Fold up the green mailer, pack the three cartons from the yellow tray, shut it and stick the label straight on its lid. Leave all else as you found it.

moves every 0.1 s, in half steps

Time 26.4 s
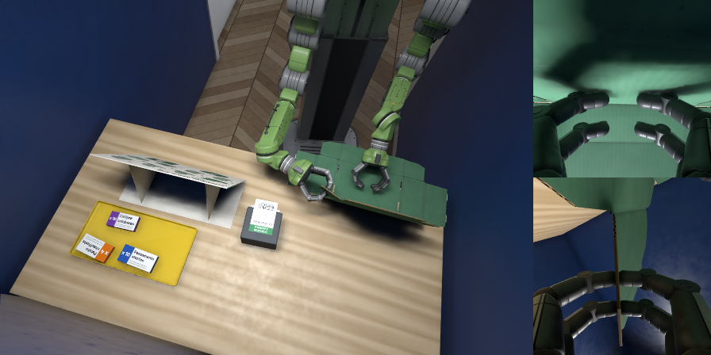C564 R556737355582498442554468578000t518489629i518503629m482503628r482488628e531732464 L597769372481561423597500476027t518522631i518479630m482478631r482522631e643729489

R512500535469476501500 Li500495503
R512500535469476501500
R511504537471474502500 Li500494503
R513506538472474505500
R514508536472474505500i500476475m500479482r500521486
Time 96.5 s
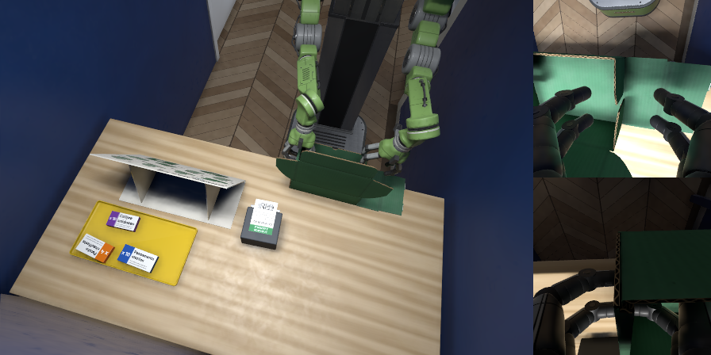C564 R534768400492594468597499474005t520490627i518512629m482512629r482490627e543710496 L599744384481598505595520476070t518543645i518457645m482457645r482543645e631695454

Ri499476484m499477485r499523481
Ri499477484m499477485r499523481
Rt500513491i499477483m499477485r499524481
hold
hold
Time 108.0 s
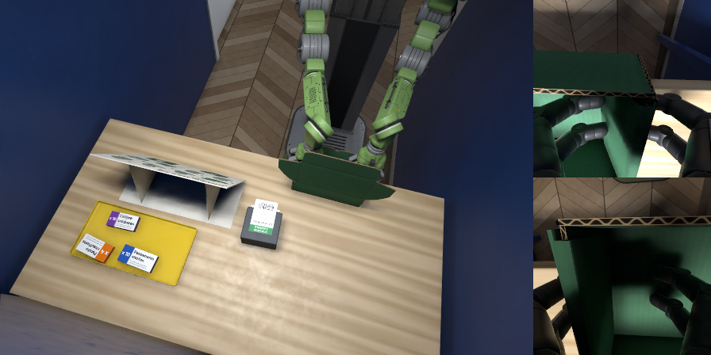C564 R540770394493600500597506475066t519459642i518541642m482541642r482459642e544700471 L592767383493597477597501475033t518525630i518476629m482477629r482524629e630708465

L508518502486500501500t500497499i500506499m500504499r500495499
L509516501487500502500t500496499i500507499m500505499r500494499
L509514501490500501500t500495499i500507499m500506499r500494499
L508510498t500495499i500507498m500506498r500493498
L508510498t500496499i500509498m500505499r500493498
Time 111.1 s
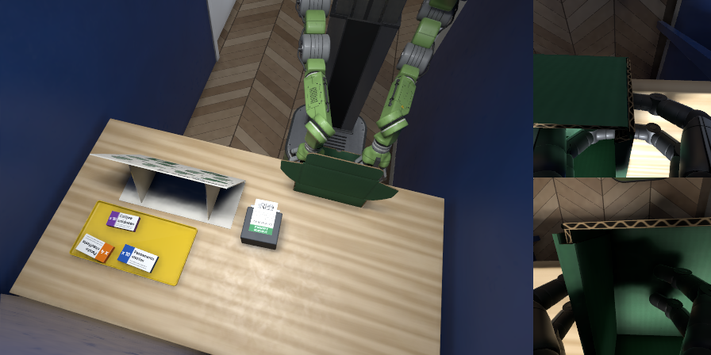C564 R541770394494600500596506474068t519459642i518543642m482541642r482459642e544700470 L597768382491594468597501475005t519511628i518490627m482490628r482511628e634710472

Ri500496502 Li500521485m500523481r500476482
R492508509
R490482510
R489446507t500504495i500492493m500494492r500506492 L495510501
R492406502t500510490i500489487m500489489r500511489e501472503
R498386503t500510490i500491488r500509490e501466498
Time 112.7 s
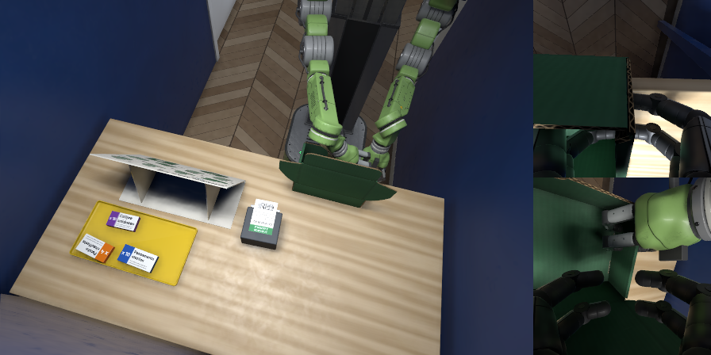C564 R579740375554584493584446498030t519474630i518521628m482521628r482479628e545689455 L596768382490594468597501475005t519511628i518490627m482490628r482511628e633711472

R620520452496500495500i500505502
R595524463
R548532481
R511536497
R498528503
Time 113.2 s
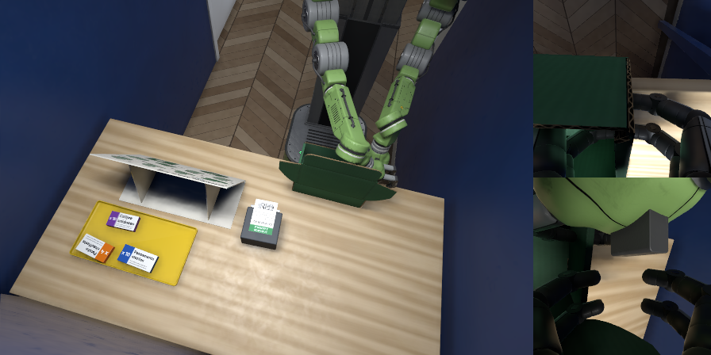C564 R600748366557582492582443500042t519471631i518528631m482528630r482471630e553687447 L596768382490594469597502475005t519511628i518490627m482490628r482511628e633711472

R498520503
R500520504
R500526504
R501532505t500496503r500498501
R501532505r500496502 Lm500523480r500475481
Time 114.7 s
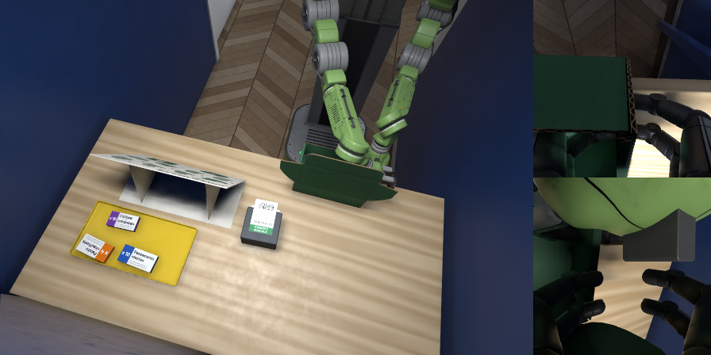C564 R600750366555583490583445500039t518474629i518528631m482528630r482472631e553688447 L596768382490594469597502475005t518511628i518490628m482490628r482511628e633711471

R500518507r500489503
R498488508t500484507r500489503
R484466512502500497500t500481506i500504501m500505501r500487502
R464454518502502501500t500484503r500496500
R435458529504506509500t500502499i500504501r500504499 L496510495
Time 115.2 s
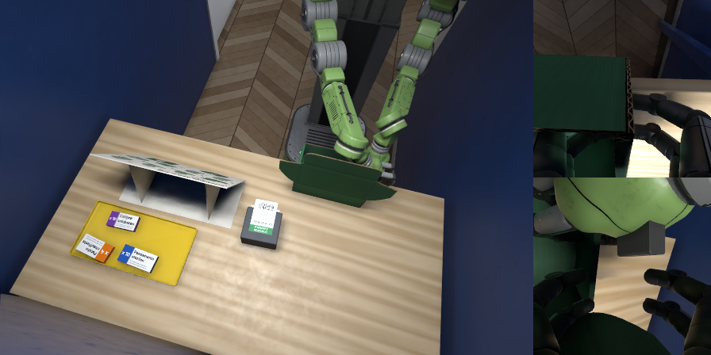C564 R598745367555583491583445498058t518456636i518530631m482531631r482460634e552687450 L596768382490595469597502475005t518511628i518490628m482490628r482511628e633711472

R405474544508510518500t500511497m500501501r500507499 L488510481501500498500m500524479
R385488551509512524500t500512496r500506498 L482510467
R378494552510512527500r500503499 L481510461
R378496552510512527500 L481510461498500499500
R379494553510514527500r500501500 L481510461
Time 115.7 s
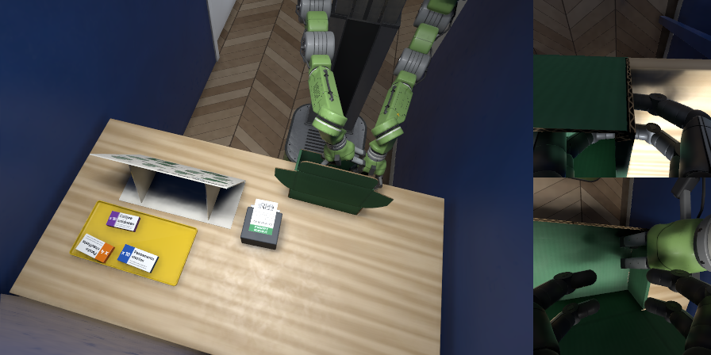C564 R571740378538592491591461487050t518467632i518533632m482533632r482466632e544688462 L592768375491595469597501474005t518511628i518490628m482490628r482511628e629709463

R379494553512514528500 L487510471t500493496i500512494m500514490r500486491
R378494552512514528500 L494510487501500498500t500500501i500501500m500501500r500499500
R404494542509510524500 Lt500501500i500499500m500499500r500501500
R450496522 L502510501t500502499i500498500m500498500
Lt500502499i500498500m500498500r500502500
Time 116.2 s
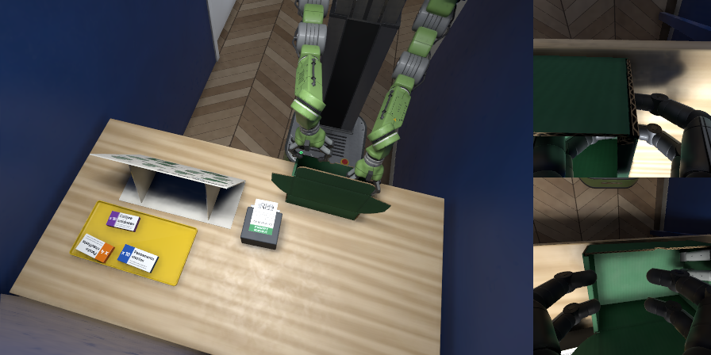C564 R543739390517598495595482475050t518467632i518533632m482533632r482467632e540688469 L589769370492595469597500474008t518513628i518489628m482489628r482513628e627708459

Lt500503500i500497500m500497500r500502500
R501500503 L502478501t500505501i500494501m500494501r500506501
L501436503t500510502i500488502m500488502r500511502
R500498504 L501402503t500515503i500484502m500484502r500516502
L501394503t500514504i500485503m500485503r500514503
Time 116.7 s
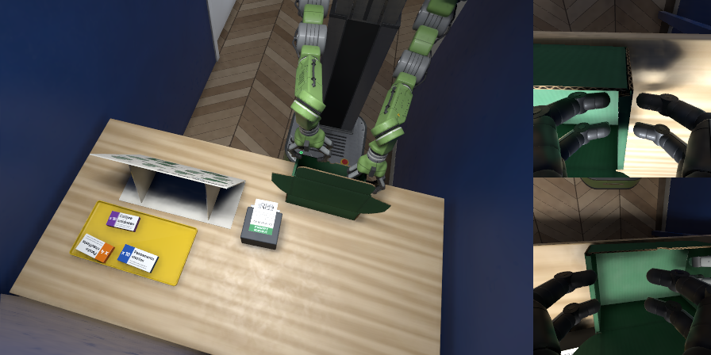C564 R543739390517598496595483475050t518467632i518533632m482533632r482467632e540688469 L590759370492595469597500474031t518524630i518477629m482477630r482523630e627706459

L500416500t500509502
L500456500
Li500498501r500502500
Lm500499500
hold
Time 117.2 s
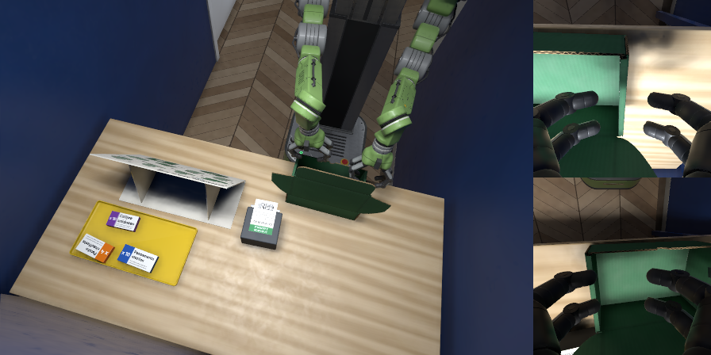C564 R542739390517598496595483475050t518467632i518533632m482533632r482467632e540688469 L590748370492595469597500474050t518533632i518468632m482468632r482533632e627702458

hold
hold
R500498504
hold
R500498504
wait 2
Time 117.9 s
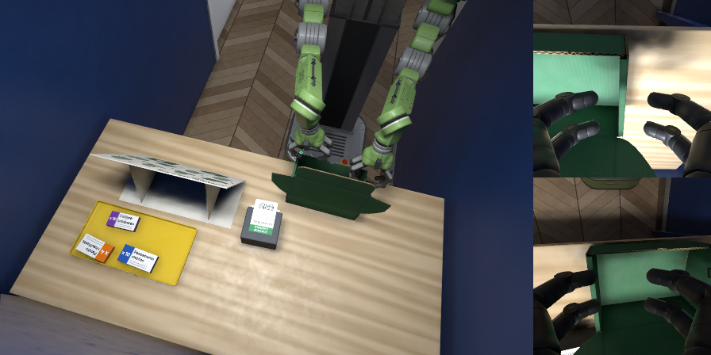C564 R542739390517598496595483475050t518467632i518533632m482533632r482467632e540688469 L590748370492595469597500474050t518533632i518467632m482467632r482533632e627702458

hold
Lt500504505i500495505m500495505r500505505
Lt500514512i500482513m500482513r500518513
Lt500529514i500473514m500473514r500527514
Lt500530509i500471509m500471509r500529509
Lt500523502i500479503m500480503r500520503
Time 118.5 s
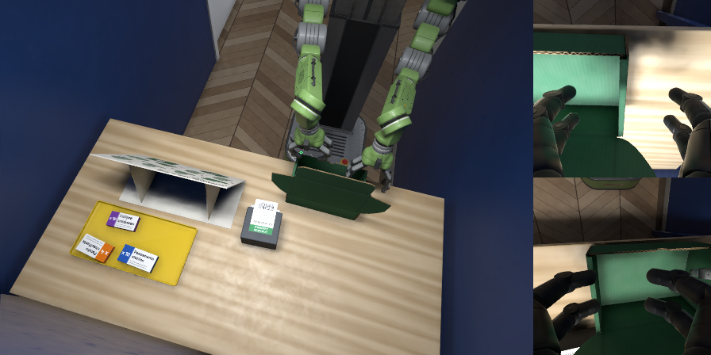C564 R542739390517598496595483475050t518467632i518533632m482533632r482467632e540688469 L590748370492595469597500474115t519566648i518435648m482435647r482566647e627702458

Lt500512499i500487499m500487499r500513499
Lm500494499r500506499
hold
Lt500501500i500499500
R504498509 L506494501499498502500t500499500i500501500m500502500r500498500
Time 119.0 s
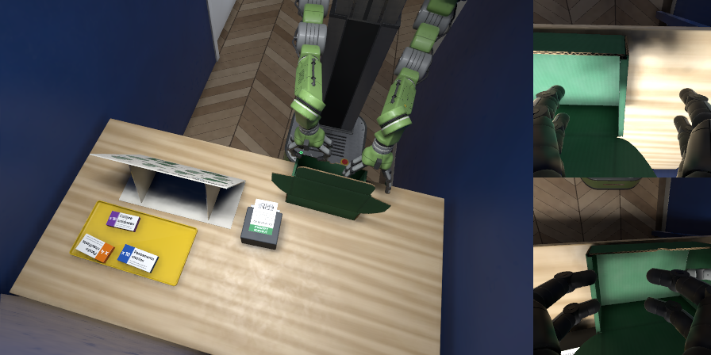C564 R542739390517598496595483475050t518467632i518533632m482533632r482467632e540688469 L590748370492595469597500474126t519574646i518426646m482426646r482574646e627702458

R519494550498500503500 L538468499496492502500
R539492596496500507500 L571440497494484503500m500501500
R552488625492500509500 L591422499491480504500
R554488631492500509500 L594420501491480504500
R553490628495498509500 L592422498492480502500
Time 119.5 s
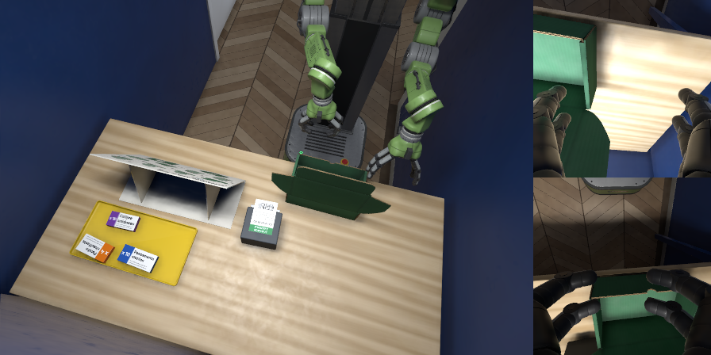C564 R551737413511599490596487476050t518467632i518533632m482533632r482467632e544691495 L606734369493592462599502487126t519573647i518427647m482428646r482572646e632700462

R551494624498498508500 L590424492492480502500
R549494623498498508500 L588424491494480503500
R546492617498500508500 L590424492494478503500
R529494577 L591422495492478502500
R511498532 L587426497492480502500e517484487
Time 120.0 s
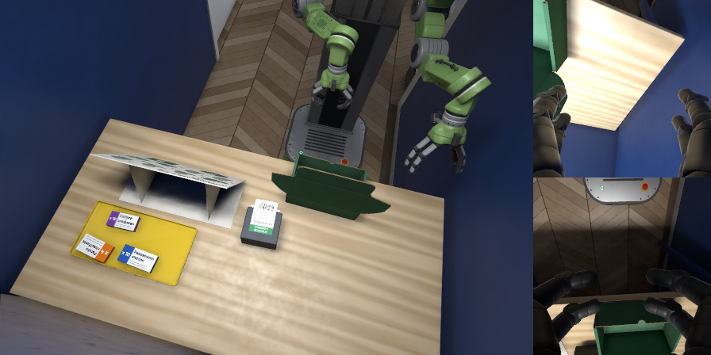C564 R562735441504599486597493477050t518467632i518533632m482533632r482467632e540693521 L632712367498589454600506507126t519573646i518427647m482427646r482572646e637695462

L554454499
L522482499
R500500500
hold
hold
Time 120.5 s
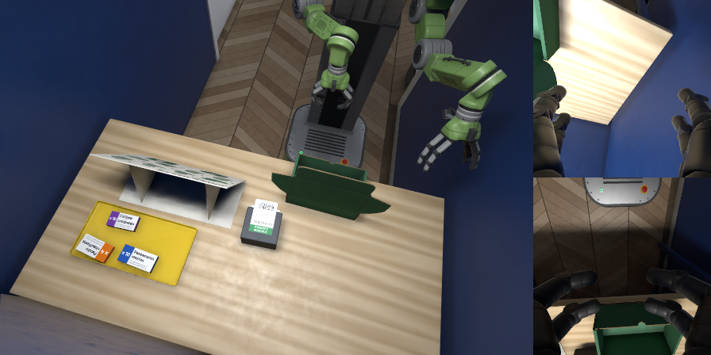C564 R562735441504599487597493477050t518467632i518533632m482533632r482467632e540694521 L637708366499589454599506510126t519573646i518427647m482427646r482572646e639693461

hold
hold
hold
L498498503
L498498503
hold
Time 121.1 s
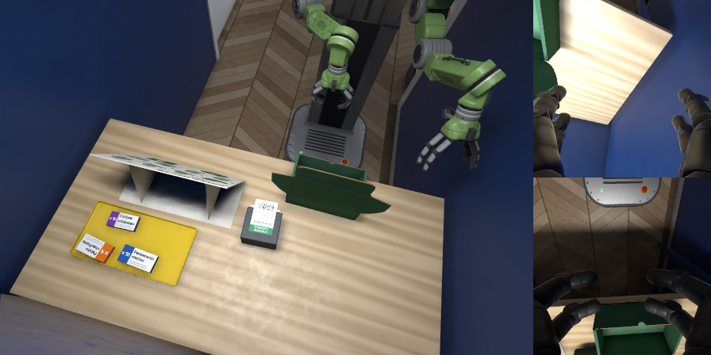C564 R562735441504599487597493477050t518467632i518533632m482533632r482467632e540694521 L637708367499589454599506510126t519573646i518427647m482427646r482572646e639693461

hold
R501496503 L501496503
R501486503e500494500 L501484503e500488500
R501470503e501480498 L501470503e500474500
R499456502e501464498 L501456503e501462498
R499454502e501458498 L501454503e500458500
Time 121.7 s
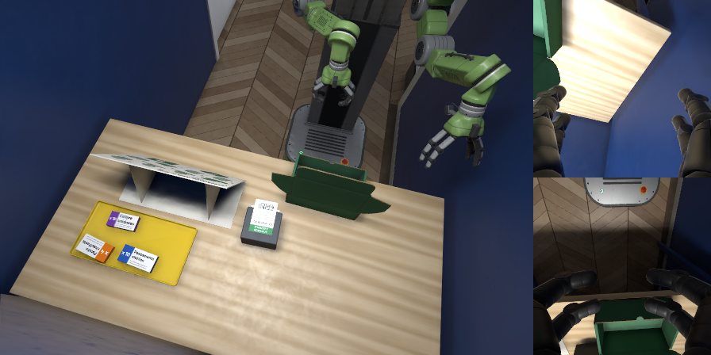C564 R562729441504599487597493477050t518467632i518533632m482533632r482467632e540690521 L637702367499589454599506510126t519573646i518427647m482427646r482572646e639689460

R501454503e500456500 L499452502e500456500
R501454503e500456500 L499454502e500456500
R499456502e500456500 L501454503e500456500
R499458502e500458500 L501458503e501458503
R501458503e500458500 L501458503e499458502
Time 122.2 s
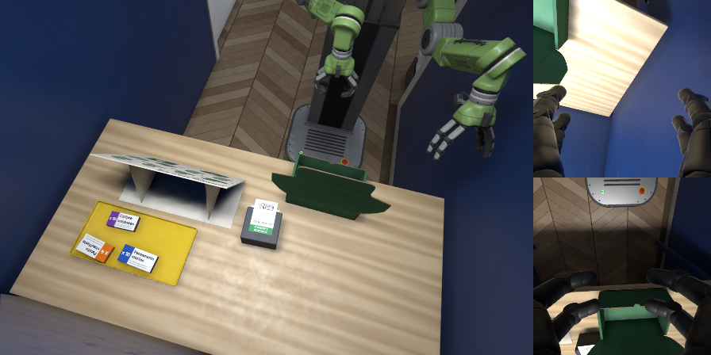C564 R562718441504599487597493477050t518467632i518533632m482533632r482467632e540678521 L637690367499589454599506510126t519573646i518427647m482427646r482572646e639677460

R501456503e500458500 L499456502e500458500
R501456503e500456500 L501456503e500458500
R499458502e500456500 L501456503e500458500
R499464502e499460502 L501462503e501462503
R501476503e499470502 L499474502e500470507
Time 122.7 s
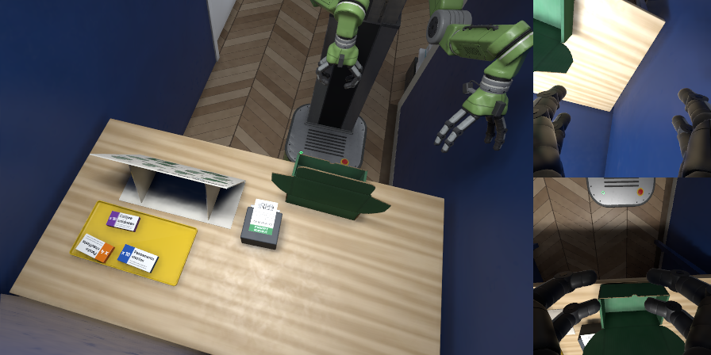C564 R562707441504599487597493477050t518467632i518533632m482533632r482467632e540667521 L637680367499589454599506510126t519573646i518427647m482427646r482572646e639666460

R501490503 Le499486506
hold
hold
hold
L501498503
B501500499
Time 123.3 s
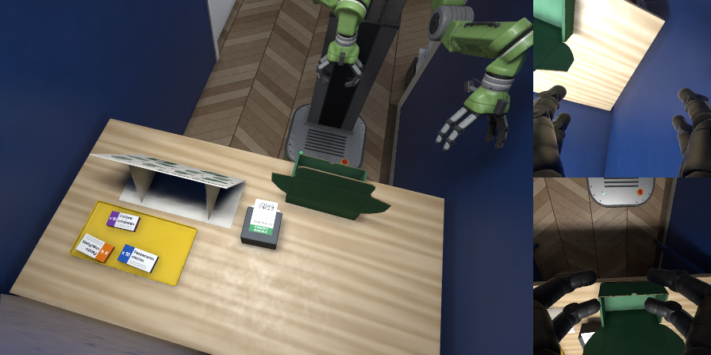C564 R562706441504599487597493477050t518467632i518533632m482533632r482467632e540666521 L637679366499589454599506510126t519573646i518427647m482427646r482572646e639664461

B504498497
B510495492
B516491486
B522487481
B528484476
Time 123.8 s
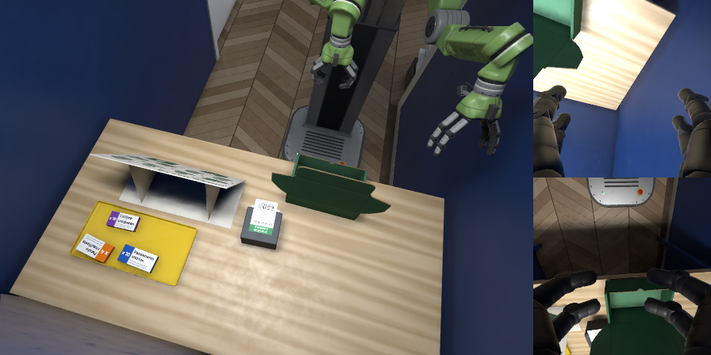C564 R558706439503599486596493474050t518467632i518533632m482533632r482467632e535666518 L630678362498588453600506507126t519573646i518427647m482427646r482572646e632664454

B534481471
B539478467
B543475463
B547472459
B550470455
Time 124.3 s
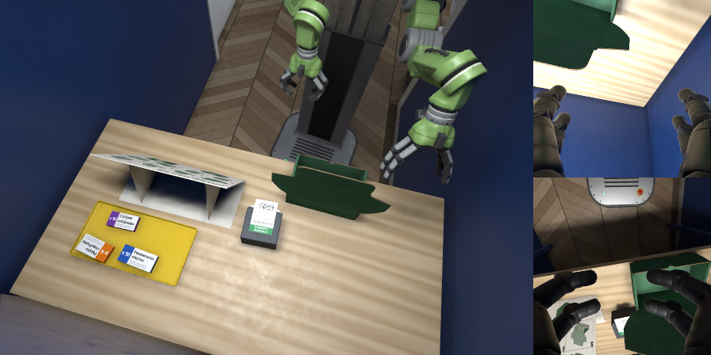C564 R529706427502599486592493461050t518467632i518533632m482533632r482467632e519665509 L591679341492589454600506494126t519573646i518427647m482427646r482572646e608664434

B554468453
B557466450
B559465448
B561464447
B562463446
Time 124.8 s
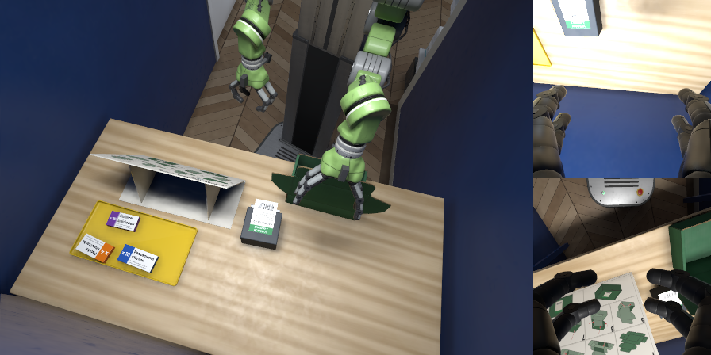C564 R489706416499599486584493445050t518467632i518533632m482533632r482467632e494665499 L534679321484589457597506476126t519573646i518427647m482427646r482572646e567664409

B563462445
B562462445
B561463446
B560463447
B559465448
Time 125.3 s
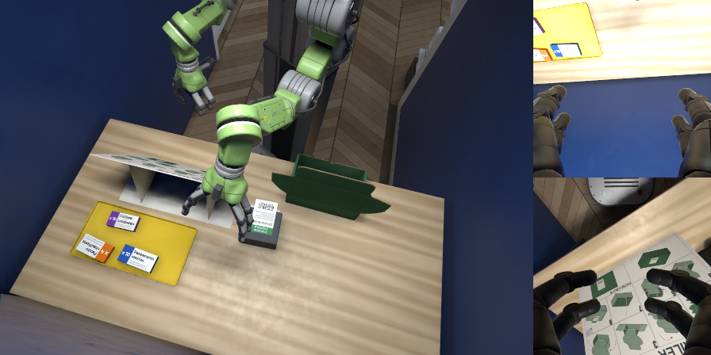C564 R444706414497599487571493430050t518467632i518533632m482533632r482467632e465665494 L469679312476589461590506457126t519573646i518427647m482427646r482572646e520664392

B557466450
B554468453
B551470456
B547473459
B542475463
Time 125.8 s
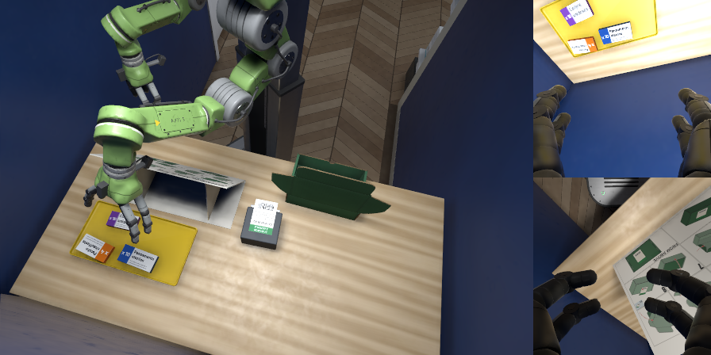C564 R405706419495599487559493419050t518467632i518533632m482533632r482467632e440665494 L414679314470589465582506443126t519573646i518427647m482427646r482572646e477664384

B538478467
B533481472
B527485476
B521488481
B516492486
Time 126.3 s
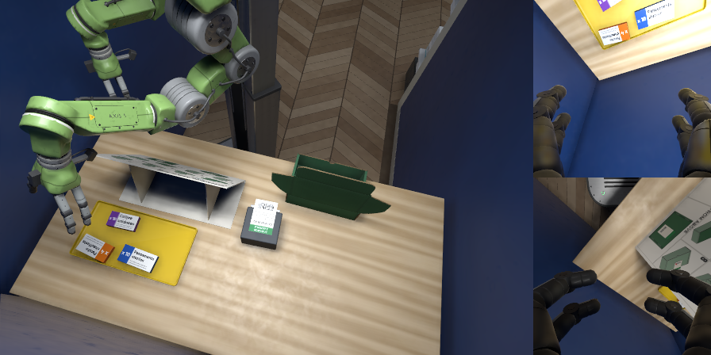C564 R384706425494599488550493414050t518467632i518533632m482533632r482467632e426665497 L381679320466589468576506435126t519573646i518427647m482427646r482572646e451664384

B510495492
hold
hold
L507506500500498500500
L518542492507494495500
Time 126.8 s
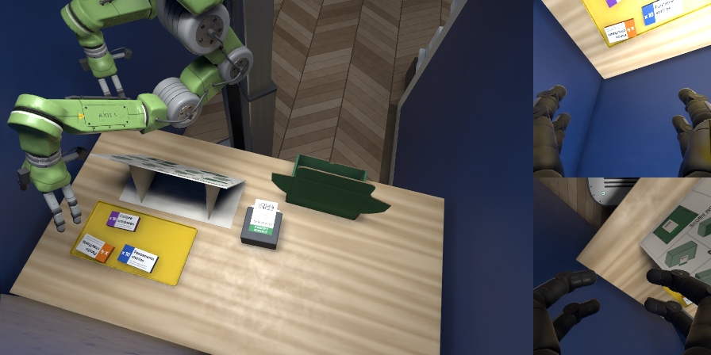C564 R381706426493599488549493413050t518467632i518533632m482533632r482467632e424665497 L378679320466589469575506434126t519573646i518427647m482427646r482572646e448664384

Re499498497 L527584486513488489500e505524496
L532608481517484487500e507528495
L534610481517482487500e507526495
L537608480517482487500e505522491
Re500500500 L539608481517482487500e500524488
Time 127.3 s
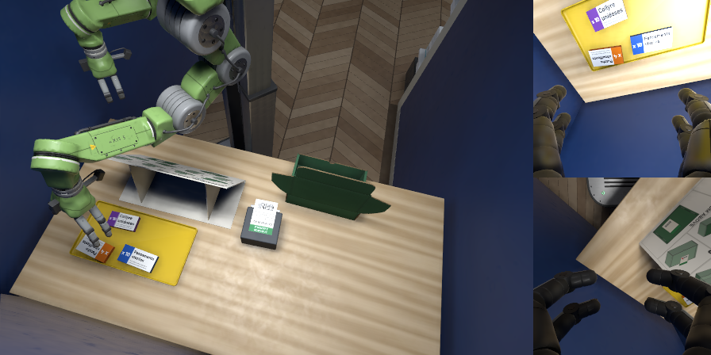C564 R381706426493599488549493413050t518467632i518533632m482533632r482467632e424666497 L385702316478595477583506445126t519573646i518427647m482427646r482572646e449670382

L541606482517482487500
L540608484517482487500
L538608483517484487500
L536608482517484487500
L537608480517482487500
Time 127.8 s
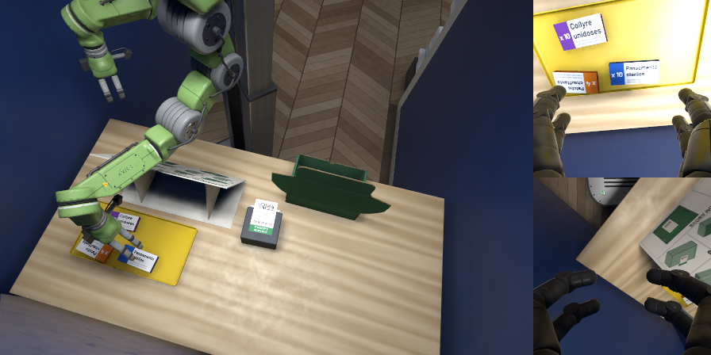C564 R381706426493599488549493413050t518467632i518533632m482533632r482467632e424665497 L396734311494600493592503460126t519573646i518427647m482427646r482572646e447675376

L535600483514484487500
L522562490508490493500
hold
L503498502
hold
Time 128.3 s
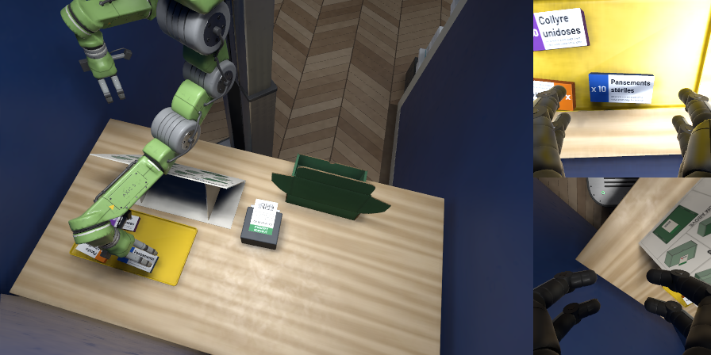C564 R381706426493599488549493413050t518467632i518533632m482533632r482467632e424665497 L401748309500600500595500468126t519573646i518427647m482427646r482572646e446677371

L499504502
L495538497
L495572493498502499500
L497580494
L499566495
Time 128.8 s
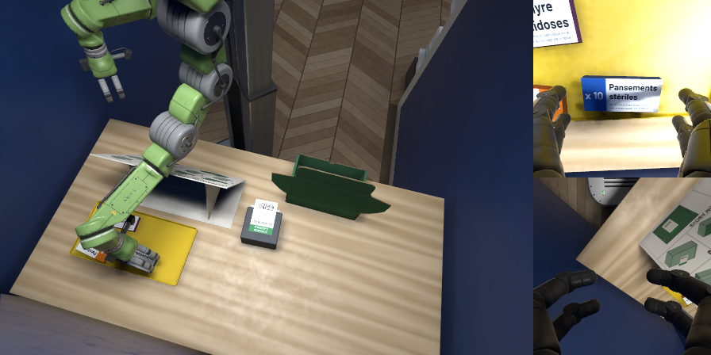C564 R381706426493599488549493413050t518467632i518533632m482533632r482467632e424665497 L400759307500600500594500467126t519573646i518427647m482427646r482572646e444679369

L500552500
L502542501t500497500i500503500m500503500r500497500
L502526504t500495500i500505500m500506500r500495500
Lt500495500i500505500r500495500
Lt500496500i500505500m500505500r500495500
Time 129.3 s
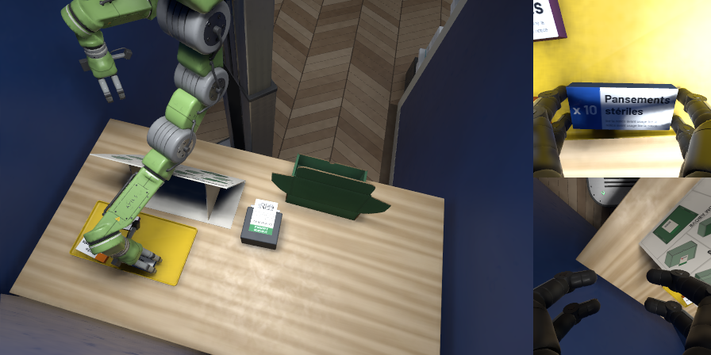C564 R381706426493599488549493413050t518467632i518533632m482533632r482467632e424665497 L400769307500600500594500467119t519568647i518432647m482433646r482568647e442681367

Lt500497500i500504500m500504500r500499500
Lt500496501i500509502m500510502r500490502
Lt500480504i500531503m500532503r500467503
Lt500466503i500551499m500552499r500447499
Lr500448498
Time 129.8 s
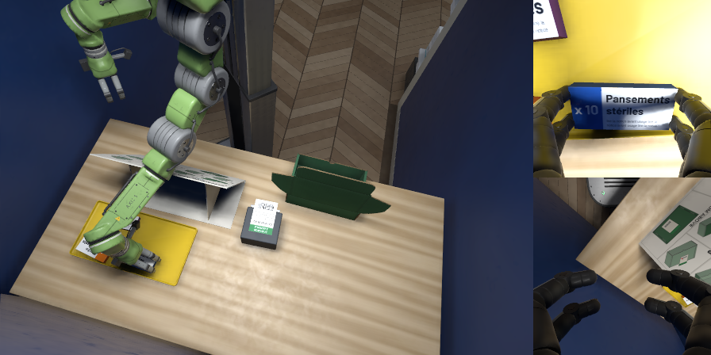C564 R381706426493599488549493413050t518467632i518533632m482533632r482467632e424665497 L400769307500600499594500467111t519564648i518437647m482437647r482564647e442681367

Lt500471502i500545499m500545499r500453499
Lt500474502i500541500m500541500r500457500
Lt500477502i500537501m500537501r500461501
Lt500480503i500532502m500533502r500465502
Lt500483502i500528502m500529502r500469502
L501494503t500485502i500525502m500526502r500472502
L501470503t500486503i500524503m500524503r500474503
L500438500i500522503m500523503r500475503
L500406500t500487503i500521503m500522503r500476503
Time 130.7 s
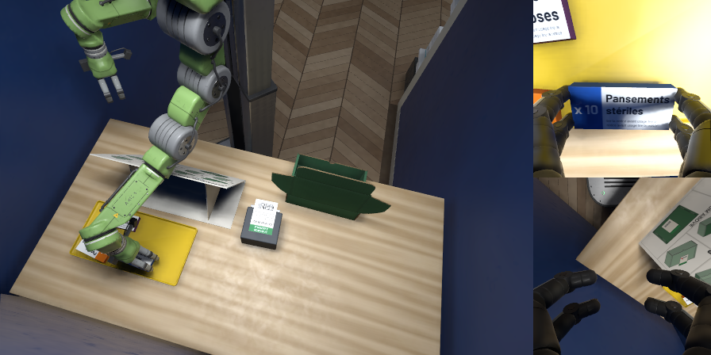C564 R381706426493599488549493413050t518467632i518533632m482533632r482467632e424665497 L400761307500600499594500467113t519565648i518436648m482436647r482565647e443680369

L507392500t500485502i500525502m500526502r500473502
L539394493497502498500t500482502i500529502m500530502r500469502
L574408485495504497500t500481502i500531502m500532502r500467502
L594418481492506498500m500531502
L603420479490508497500t500482502i500530502r500468502
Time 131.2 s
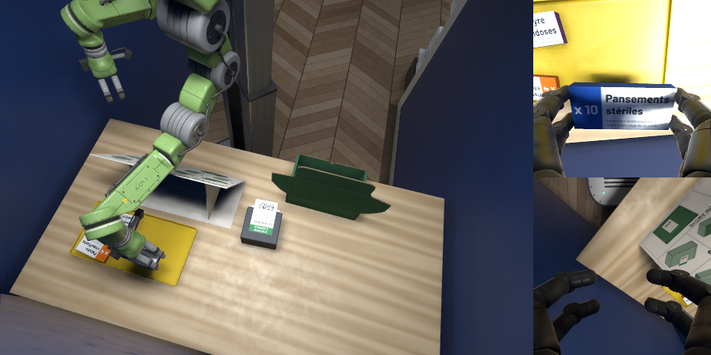C564 R381706426493599488549493413050t518467632i518533632m482533632r482467632e424665497 L415736304500600494593497464112t519564648i518436648m482436647r482564647e451676375

L607418483490506494500t500483502i500529502m500530502r500469502
L606418492490506494500
L605418498490506494500t500484502i500528502m500529502r500470502e533492531
L607416502491508495500e530492529
L606416508491508495500i500527502m500527502r500472502e527490529
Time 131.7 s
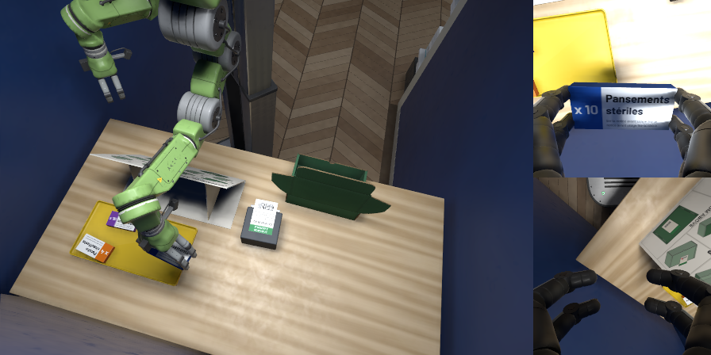C564 R381706426493599488549493413050t518467632i518533632m482533632r482467632e424665497 L442715302503599484590491458112t519564648i518436647m482436647r482564647e460674383

L604416516490506494500t500485502i500526502
L604416521490506494500
L602414524490506497500m500526502
L598412531490506497500
L595412536490506494500i500525503r500473503e509486524
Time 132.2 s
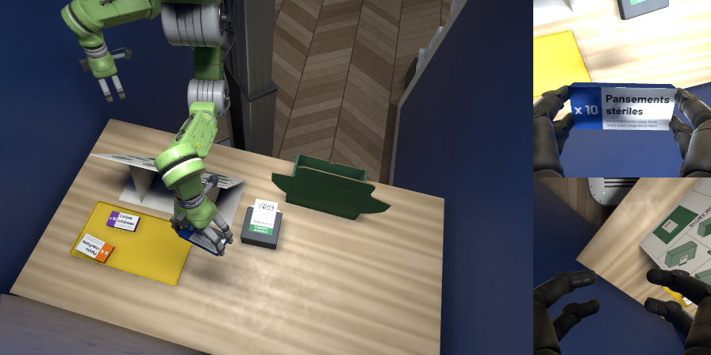C564 R381706426493599488549493413050t518467632i518533632m482533632r482467632e424665497 L468693308504597474588484455112t519565648i518436647m482436647r482564647e465669392

L593412542490506494500e507490516
L587418541491506495500e507486508
L556446528
L522478510
L503498502501500498500
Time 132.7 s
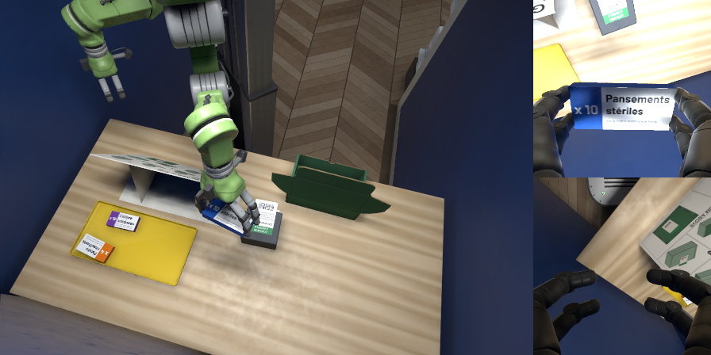C564 R381706426493599488549493413050t518467632i518533632m482533632r482467632e424665497 L482680315505595469586480453112t519565648i518436648m482436647r482564647e467666395

Li500526502r500472502
hold
hold
hold
R498500503 L499498502
hold
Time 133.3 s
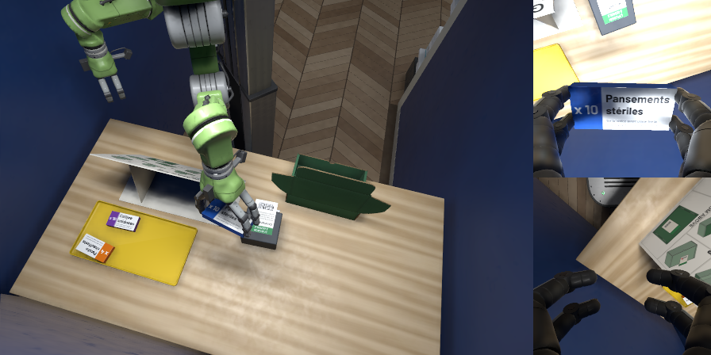C564 R381706426493599488549493413050t518467632i518533632m482533632r482467632e424665497 L482680315506595469586479453112t519565648i518436648m482436647r482564647e467666394

hold
hold
B498499501
B490498506
L501498503 B478496513
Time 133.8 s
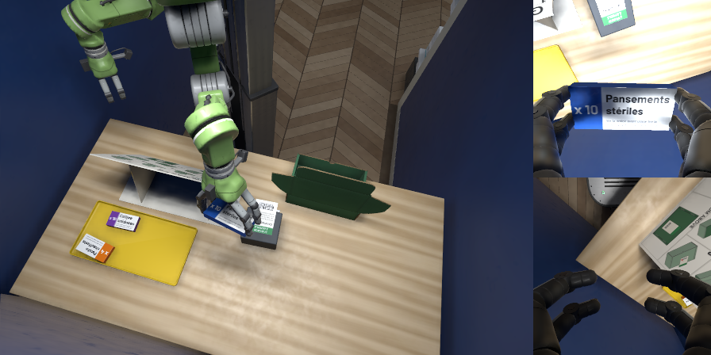C564 R382706426494599488550493414050t518467632i518533632m482533632r482467632e424665497 L484680316507595469586479453112t519565648i518436648m482436647r482564647e468666395

B465494520
B454491526
B446490531
B441488534
B439488536
